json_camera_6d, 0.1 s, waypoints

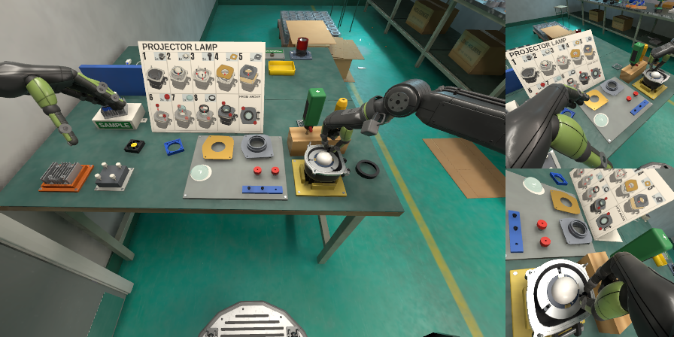R 222 -63 628, 0 64 77, -73 -53 44, 0, tips 15 36 124, 16 57 125, 6 44 73, -10 40 64, -22 40 58. L -298 -94 419, 54 67 51, -35 72 -60, 96, tips 15 12 123, 21 -106 124, 4 -106 125, -13 -107 122, -28 -104 102. Base. Head -1 51. Camera 553, 0 -63 -78
{"right": {"position": [0.222, -0.063, 0.628], "rotation": [-0.685, 0.561, -0.464, -0.728, -0.526, 0.440], "gripper": 0.000, "thumb": [0.015, 0.036, 0.124], "index": [0.016, 0.057, 0.125], "middle": [0.006, 0.044, 0.073], "ring": [-0.010, 0.040, 0.064], "little": [-0.022, 0.040, 0.058]}, "left": {"position": [-0.298, -0.094, 0.419], "rotation": [0.768, -0.146, -0.623, -0.347, 0.723, -0.597], "gripper": 0.096, "thumb": [0.015, 0.012, 0.123], "index": [0.021, -0.106, 0.124], "middle": [0.004, -0.106, 0.125], "ring": [-0.013, -0.107, 0.122], "little": [-0.028, -0.104, 0.102]}, "base": [0.000, 0.000, 0.000], "head": [-0.015, 0.887]}

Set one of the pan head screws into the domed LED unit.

{"right": {"position": [0.222, -0.062, 0.630], "rotation": [-0.686, 0.563, -0.462, -0.728, -0.526, 0.440], "gripper": 0.000, "thumb": [0.015, 0.038, 0.124], "index": [0.016, 0.057, 0.125], "middle": [0.006, 0.043, 0.073], "ring": [-0.010, 0.040, 0.064], "little": [-0.021, 0.039, 0.059]}, "left": {"position": [-0.299, -0.094, 0.419], "rotation": [0.774, -0.141, -0.617, -0.346, 0.722, -0.599], "gripper": 0.096, "thumb": [0.015, 0.012, 0.123], "index": [0.021, -0.106, 0.124], "middle": [0.004, -0.106, 0.125], "ring": [-0.013, -0.107, 0.122], "little": [-0.028, -0.104, 0.102]}, "base": [0.000, 0.000, -0.001], "head": [-0.024, 0.885]}
